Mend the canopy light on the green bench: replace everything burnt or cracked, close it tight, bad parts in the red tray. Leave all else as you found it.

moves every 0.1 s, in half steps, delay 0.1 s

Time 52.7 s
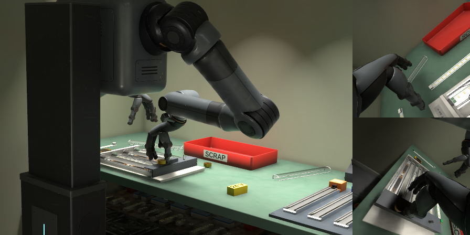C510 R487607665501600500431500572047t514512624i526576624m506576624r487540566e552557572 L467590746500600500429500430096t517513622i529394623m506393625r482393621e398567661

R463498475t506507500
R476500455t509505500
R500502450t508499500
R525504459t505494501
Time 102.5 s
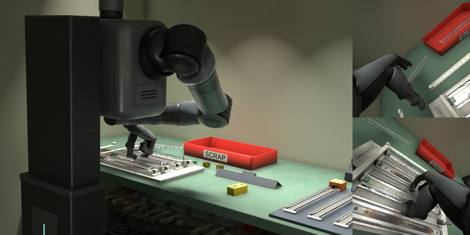C510 R471615683492599493577511562012t517526608i526565609m506545564r486543557e529560618 L467590746500600500428501430096t517513622i529394623m506393625r482393621e399580666

R498502498
R496500498496500501500
R492500497
R492500499500500500500
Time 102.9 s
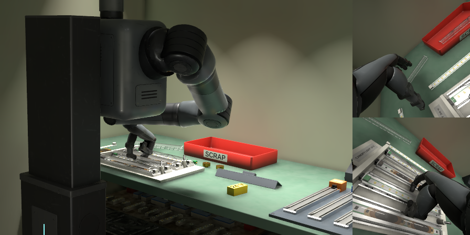C510 R470615683492599492577512562012t517526608i526565609m506545564r486543557e529561618 L467591746500600500428500430096t517513622i529394623m506393625r482393621e399580666

R496498501502500498500
R502500500502500496500
R506500497504500497500
R509500493
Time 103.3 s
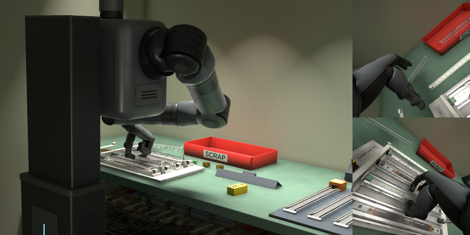C510 R469615683493599492577510562012t517526608i526565609m506545564r486543557e528561618 L467591746500600500428500430096t517513622i529394623m506393625r482393621e399580666

R507500491504500497500
R503500494505500495500
R498500500507500495500
R494500503509498493500
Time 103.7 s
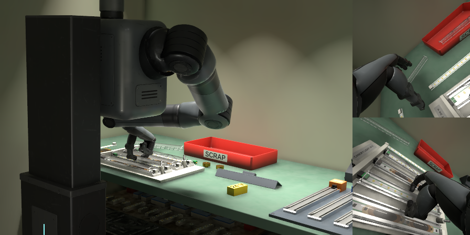C510 R471615682496600496578506563012t517526608i526565609m506545564r486543557e529561617 L467591746500600500428500430096t517513622i529394623m506393625r482393621e399580666

R494500503509500491500
Rt500507497
R500500500502500498500
hold
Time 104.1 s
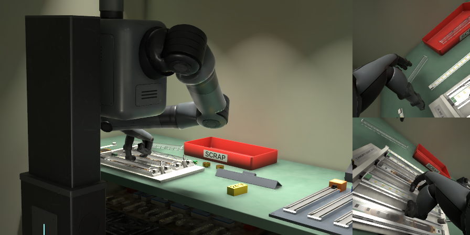C510 R470615683501600501578499563012t517526608i526565609m506545564r486543557e527561618 L467591746500600500428500430096t517513622i529394623m506393625r482393621e399580666

hold
R500500500t501503499i500496498
Rt501500500i500499500
Rt500499500i500501500
